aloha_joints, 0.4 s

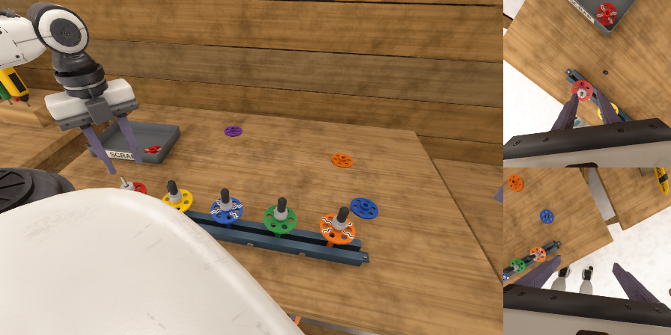R joints 117 15 -98 71 -65 98 -124, 503 -70 293, 0 0 -100, 0 -100 0, 128. L joints 77 130 -69 122 102 -94 -99, 168 543 180, 0 0 -100, 100 -5 0, 44. Torso joints 338. Base. Head 49 42. Camera 124 63 514, 49 56 -67, 75 -66 0
[1.340, 2.267, -1.212, 2.128, 1.788, -1.639, -1.725, 0.34, 2.049, 0.267, -1.709, 1.240, -1.134, 1.713, -2.170, 1.00, 0.338, 0.000, 0.000, 0.000, 0.854, 0.732]

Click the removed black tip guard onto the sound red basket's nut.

[1.229, 2.041, -1.293, 1.966, 1.699, -1.485, -1.310, 0.34, 2.049, 0.268, -1.708, 1.240, -1.133, 1.713, -2.170, 1.00, 0.338, 0.000, 0.000, 0.000, 0.854, 0.733]
